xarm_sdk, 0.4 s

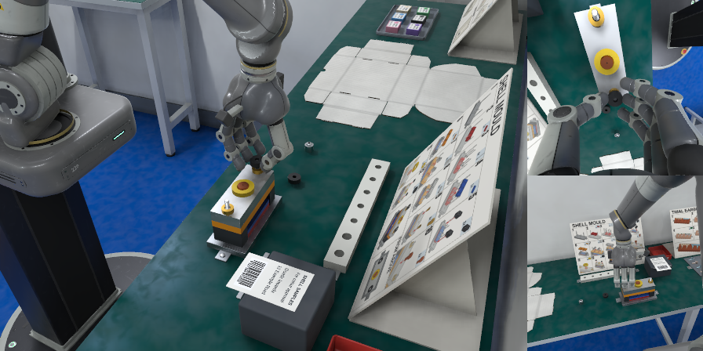R 475 133 119, -8 2 -100, -98 19 8, 22, tips 0 -23 176, 30 16 177, 0 22 178, -30 16 176. Camera 870 -525 670, -40 68 -61, 88 47 -5
arm.set_servo_cartesian([475.4, 132.8, 119.0, 175.2, 0.0, -100.8])
arm.set_gripper_position(124)
arm.move_thumb(0.0, -23.2, 175.5)
arm.move_index(30.3, 16.1, 176.5)
arm.move_middle(0.0, 22.3, 178.1)
arm.move_ring(-30.3, 16.1, 176.5)

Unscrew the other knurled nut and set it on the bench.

arm.set_servo_cartesian([474.6, 133.0, 138.5, 175.4, 0.1, -100.3])
arm.set_gripper_position(41)
arm.move_thumb(0.0, -16.1, 173.5)
arm.move_index(30.3, 16.8, 176.5)
arm.move_middle(0.0, 15.5, 176.6)
arm.move_ring(-30.3, 16.3, 176.4)
